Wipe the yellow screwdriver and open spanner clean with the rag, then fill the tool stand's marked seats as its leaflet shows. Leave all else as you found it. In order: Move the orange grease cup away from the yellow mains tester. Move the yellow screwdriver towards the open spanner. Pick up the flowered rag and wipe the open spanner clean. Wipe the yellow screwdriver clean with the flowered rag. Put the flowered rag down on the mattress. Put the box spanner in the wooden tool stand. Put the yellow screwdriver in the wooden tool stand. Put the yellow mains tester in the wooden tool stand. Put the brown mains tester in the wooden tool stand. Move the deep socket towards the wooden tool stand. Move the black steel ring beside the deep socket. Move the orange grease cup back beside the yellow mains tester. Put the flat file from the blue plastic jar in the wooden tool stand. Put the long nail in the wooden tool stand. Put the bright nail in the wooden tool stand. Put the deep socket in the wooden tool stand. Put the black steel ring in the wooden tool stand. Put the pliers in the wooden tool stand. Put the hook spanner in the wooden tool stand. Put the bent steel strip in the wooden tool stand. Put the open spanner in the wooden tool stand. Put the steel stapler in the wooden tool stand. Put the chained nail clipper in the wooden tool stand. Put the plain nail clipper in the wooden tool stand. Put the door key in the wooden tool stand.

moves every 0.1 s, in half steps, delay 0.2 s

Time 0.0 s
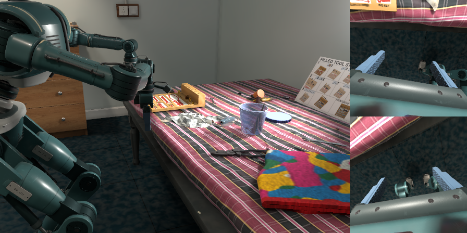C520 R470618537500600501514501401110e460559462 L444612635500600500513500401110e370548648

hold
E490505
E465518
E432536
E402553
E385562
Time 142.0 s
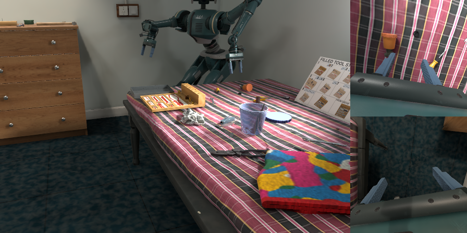C520 R442608877473594478437500578110e439557962 L601620773512595473408501462063e629504808

B500501500
B501506498
B502511496
B502513496
hold
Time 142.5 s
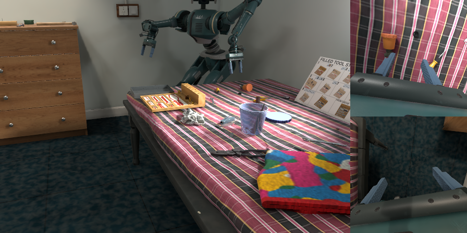C520 R442608876473594478437500578110e439557961 L601620773512595473408501462063e630504807

hold
hold
hold
hold
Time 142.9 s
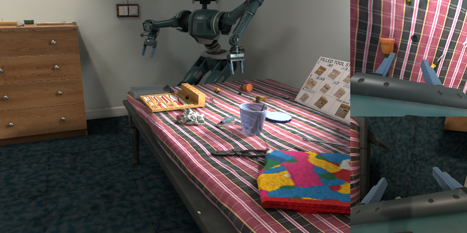C520 R444608874473594479438500578110e441557959 L602620769512595473407501462063e630504804

hold
L512508451
L524518403
L527522387
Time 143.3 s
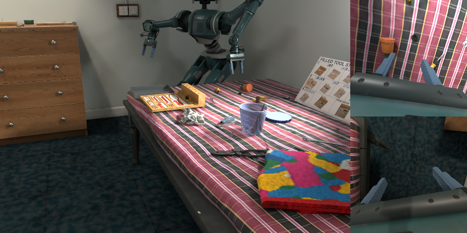C520 R444608874473594479438500578110e441557959 L602621768512595473407501462063e630504804

L527520387
L529520385
L529520387
L529520387
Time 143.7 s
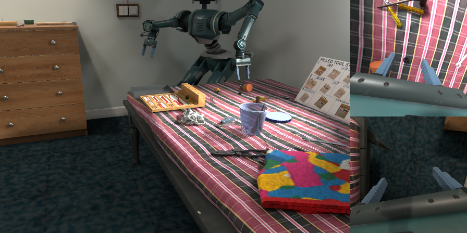C520 R444608874473594479438500578110e441557959 L609626740512596473407501462063e630516795

L526518395498500500500
L517512435
L507504478
hold
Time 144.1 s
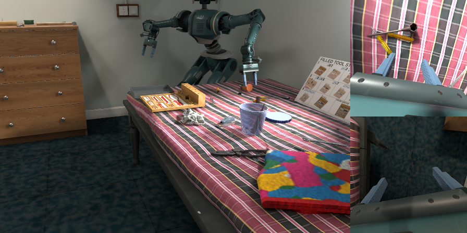C520 R444608874473594479438500578110e441557959 L614630720511596473407500462063e633534791

hold
L513514469496502504489
L525526437494502506476
L531534427494502508500
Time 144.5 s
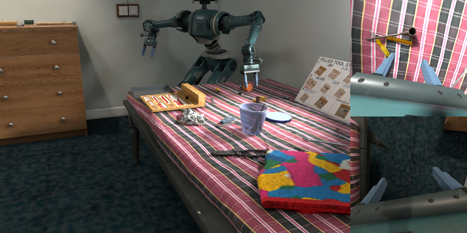C520 R444608874473594479438500578110e441557959 L615631717510595471407499463062e633536791

L531532431492502506484
L522530453494500504500
L511528478
L504516492
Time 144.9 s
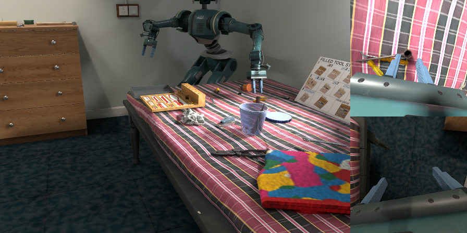C520 R444608874473594479438500578110e441557959 L621637704505595468407493464037e632553790

hold
L500500498
hold
hold
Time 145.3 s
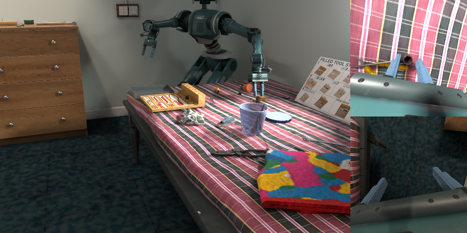C520 R444608874473594479438500578110e441557959 L622640702505594467407493464037e629560789

L500502500
L500506500
L500510500
L500510500
L500510500
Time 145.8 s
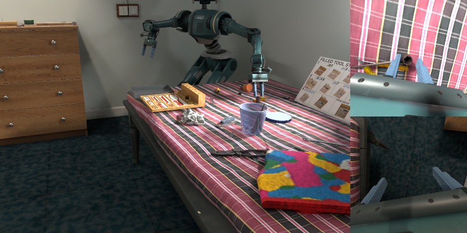C520 R444608874473594479438500578110e441557959 L622641702505594467407493464037e629561789

L500500500
hold
hold
hold
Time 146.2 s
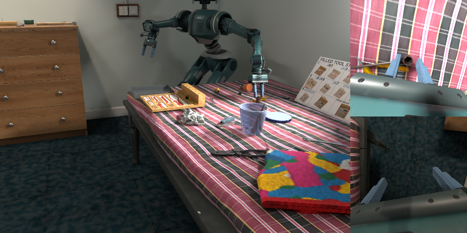C520 R444608874473594479438500578110e441557959 L622641702505594467407493464037e629561789

hold
hold
L500498502500484502500
L500496502502466502497
L500496500502458502500
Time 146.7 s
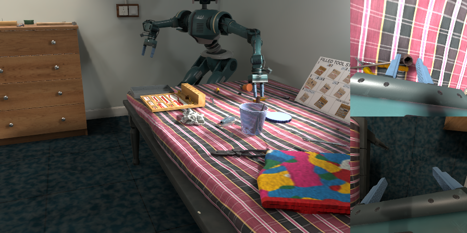C520 R444608874473594479438500578110e441557959 L622641702506594467408493462037e629561789

L500498500502458502500
L502498500502460504500
L502500502502460504500
L500500502502460502500
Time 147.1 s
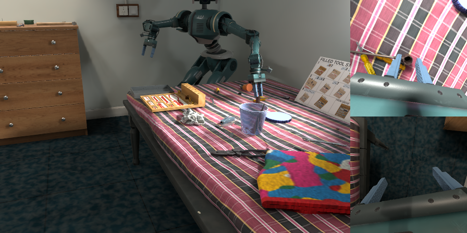C520 R444608874473594479438500578110e441557959 L622640702514595473426492433034e625564788

L500500502502462502500
L500500500502476502500
hold
hold
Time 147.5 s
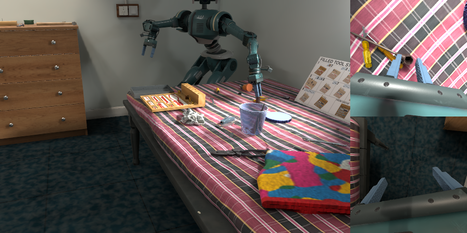C520 R444608874473594479438500578110e441557959 L622640703519596478445492417034e622567787

hold
hold
L500498500
hold
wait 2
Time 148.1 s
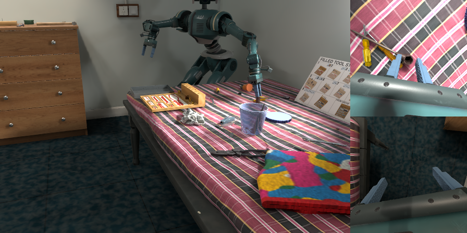C520 R444608874473594479438500578110e441557959 L622640702519596478446492416034e621567786

L502502500
L502508500
L500512500
L498512500
L498510500
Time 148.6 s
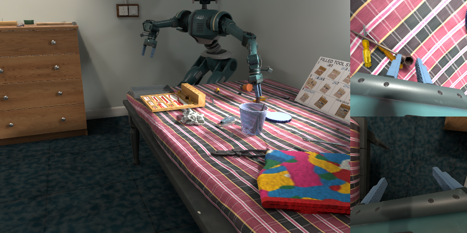C520 R444608874473594479438500578110e441557959 L622641703519596479446492416034e621567786

L500500500
hold
hold
hold
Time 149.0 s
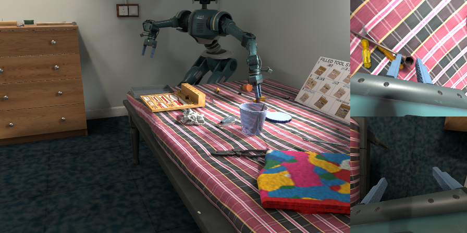C520 R444608874473594479438500578110e441557959 L622642703519596479446492416034e620568786

hold
hold
L500500500500500500466
hold
hold
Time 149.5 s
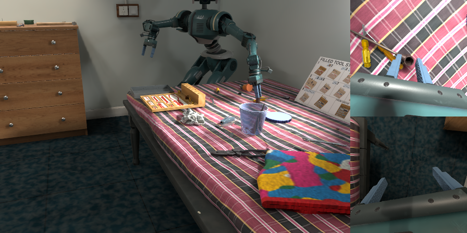C520 R444608874473594479438500578110e441557959 L622642703519596479446492416034e620568786

hold
hold
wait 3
L498474500
L496442500500502500500
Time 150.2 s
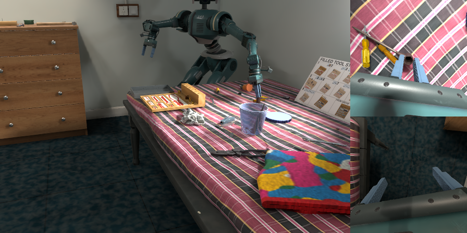C520 R444608874473594479438500578110e441557959 L622641703519596479446492416023e620568786

L492416502500508498500
L476406507500516498500
L450408512500532498500
L425420519502546500500
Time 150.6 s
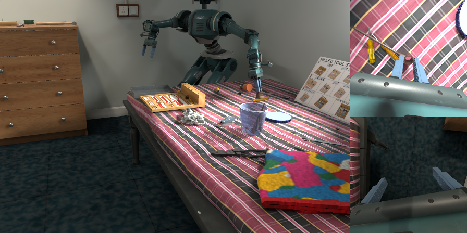C520 R444608874473594479438500578110e441557959 L620628703519596477442492419023e627558787

L407446524502554498500
L395468528502556498500
L385486531500554498500
L381496531500554498500
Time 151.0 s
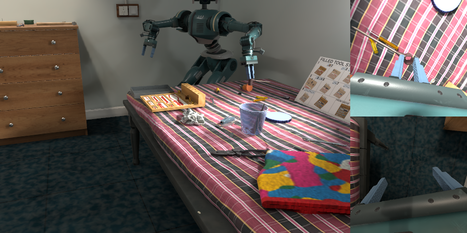C520 R444608874473594479438500578110e441557959 L603613707512595473418494444023e631550789

L381502531500554498500
L381502531500554498500
L379500533500556498500
L381500533500554498500
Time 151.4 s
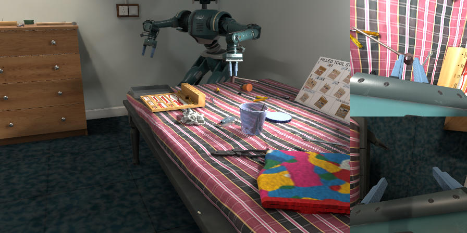C520 R444608874473594479438500578110e441557959 L580612713502595470403495477023e628555787

L381500533498554498500e445536484
L381502533498554498500
L381500535500554498500
L381502535500554498500
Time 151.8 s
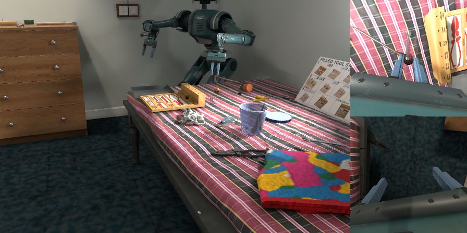C520 R444608874473594479438500578110e441557959 L550612721490595471403497524023e613567783

L383502535500554500500
L385508535500554498500
L391526533498554498500
L401546530498552500500
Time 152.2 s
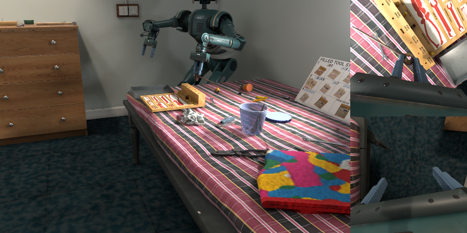C520 R444608874473594479438500578110e441557959 L524612729481596478421498561023e595573781

L431558521498538500500
L460558512498520500500
L484538505498508500500
hold
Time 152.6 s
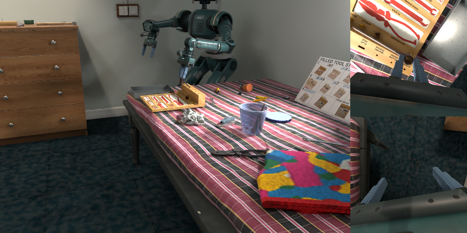C520 R444608874473594479438500578110e441557959 L506622735475596484446500584023e583578783

hold
hold
L498498504504494498500
L496496508506490494500
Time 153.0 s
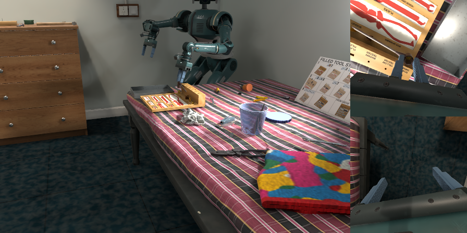C520 R444608874473594479438500578110e441557959 L505626735475595484447500585023e583578783

L496502508
L498512504
L498510500500498500500
hold
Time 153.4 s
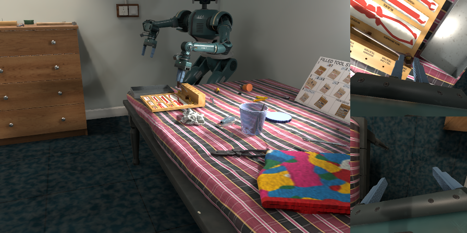C520 R444608874473594479438500578110e441557959 L504627736478597486444500583023e580578783

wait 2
L502502500
L502506500
L500510500
L500512500
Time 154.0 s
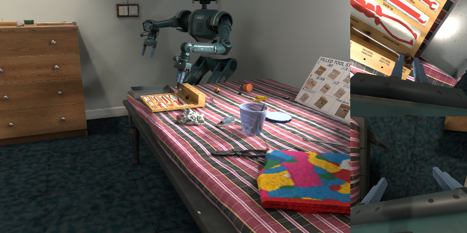C520 R444608874473594479438500578110e441557959 L504627736478597485443500582023e580579783

L500512500
L500510500
L500510500
L500512500
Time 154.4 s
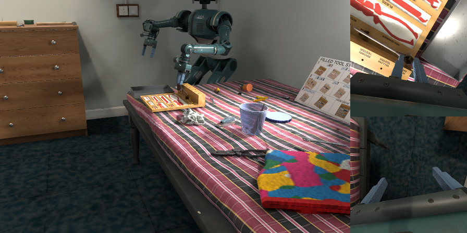C520 R444608874473594479438500578110e441557959 L504630736478597486443500582023e580580784

L500512500
L500510500
L498510502
L498510502
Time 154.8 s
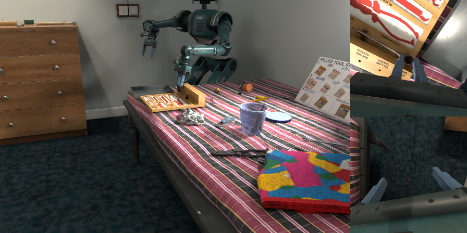C520 R444608874473594479438500578110e441557959 L504632736479597485443500582023e580580784

L500510500
L500512500
L500510500
L500500500
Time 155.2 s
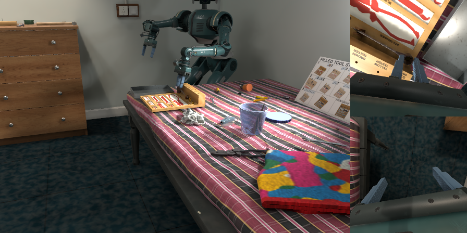C520 R444608874473594479438500578110e441557959 L504635736478597485443500582023e579581785

hold
hold
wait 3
L500500500500500500510
L500500500500500500508
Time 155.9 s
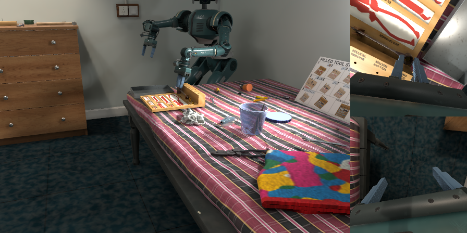C520 R444608874473594479438500578110e441557959 L504635736478597485443500582023e579581785

hold
hold
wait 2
L498476496500500500504
L492448490500500500519
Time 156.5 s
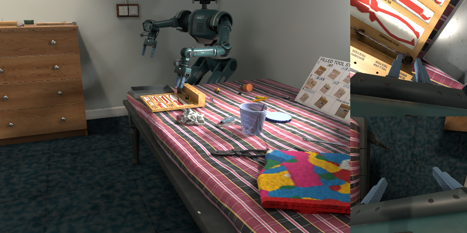C520 R444608874473594479438500578110e441557959 L504635736478597485443500582031e579581785

L481428481
L475428475
L483454483
L494484494
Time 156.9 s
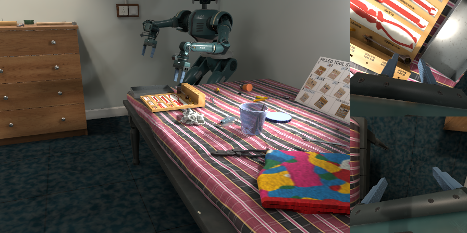C520 R444608874473594479438500578110e441557959 L500621732478597485443500582050e574575783

hold
hold
L517504515494522490500
L531506529487544479503
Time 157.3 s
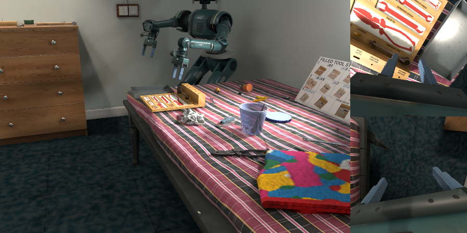C520 R444608874473594479438500578110e441557959 L500619732479597485443500582050e573574782

L537506532483552475500
L537506532483552475500
L537506532483550475500
L535504533483550475500
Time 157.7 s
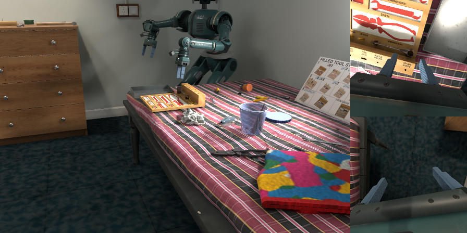C520 R444608874473594479438500578110e441557959 L506620737488597481472516595053e579575782

L533504531483550475500
L533504531485550475504
L535506531485550475500
L535506531483550475500
